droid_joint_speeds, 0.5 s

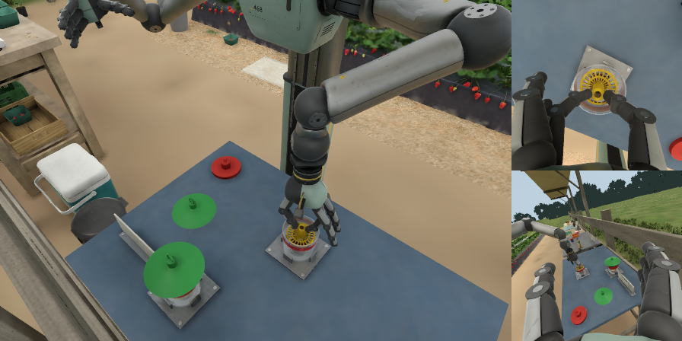R joints 36 46 1 107 -68 27 162, 560 -173 462, 29 95 -7, 94 -30 -14, 126, tips 0 -75 145, 23 74 147, 0 74 147, -23 74 147. L joints 107 64 -126 111 -68 -10 -113, 482 401 108, 12 12 -99, 38 -92 -6, 15, tips 0 19 144, 23 -79 145, 0 -14 146, -23 -79 145. Torso joints 820. Camera 871 627 748, -50 -49 -72, -68 73 -2

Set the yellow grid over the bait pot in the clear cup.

[0.00, 0.00, 0.00, 0.00, 0.00, 0.00, 0.00, 0.00, 0.000, 0.000, 0.000, 0.000, 0.000, 0.000, 0.000, 0.000, 0.000, 0.000, 0.000, 0.000, -0.18, 0.00, 0.09, -0.06, 0.05, -0.07, -0.05, 1.00, 0.000, 0.013, 0.003, 0.000, 0.000, 0.000, 0.000, -0.019, 0.006, 0.000, 0.000, 0.000, 0.000]
